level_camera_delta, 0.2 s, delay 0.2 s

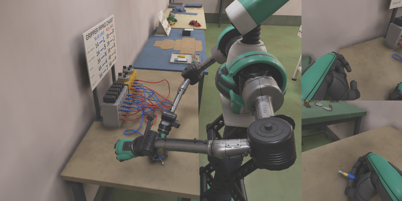R 41 822 769, 21 87 -44, -90 0 -43, 2, tips 18 34 106, 19 57 107, 7 43 74, -10 40 66, -21 39 59. L -83 638 651, 10 87 49, 98 1 -20, 13, tips 18 -28 106, 17 -67 108, 6 -43 74, -10 -40 66, -22 -39 60. Base. Camera 818, 0 53 85, 100 0 0

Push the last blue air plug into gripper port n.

R500486501500500500498t502522487i504480487m500500495r500500496l501501495 L500500500500500500501t500500500i500500500m500500500r500500500l500500500
